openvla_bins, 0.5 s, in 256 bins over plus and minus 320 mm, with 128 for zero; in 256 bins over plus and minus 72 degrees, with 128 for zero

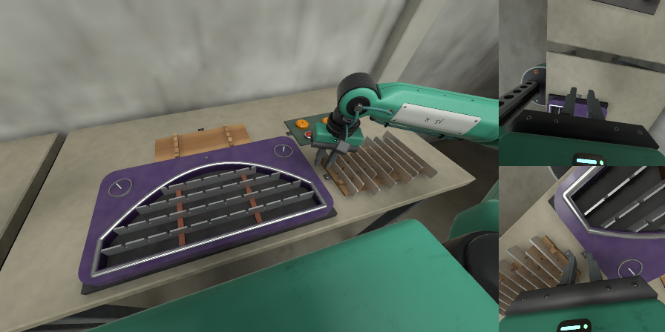R 215 -11 537, -2 64 77, -99 -14 9, 22. L -566 55 266, 0 64 77, -29 -74 61, 22. Base. Head -17 50. Camera 1347, 0 -64 -77

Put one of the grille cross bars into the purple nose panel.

176 126 131 128 103 98 50 128 128 128 128 128 128 50 128 128 128 128 128
